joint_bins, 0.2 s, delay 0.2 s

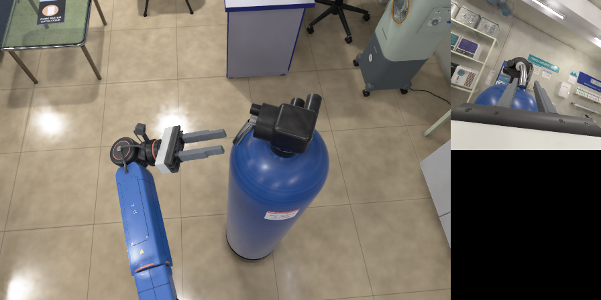R joints -31 14 80 -111 108 74, 902 32 1252, 21 -91 35, -97 -15 21, 44. Camera 517 -75 2026, 43 10 -90, 25 -97 1

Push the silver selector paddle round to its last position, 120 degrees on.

132 126 128 129 122 127 7
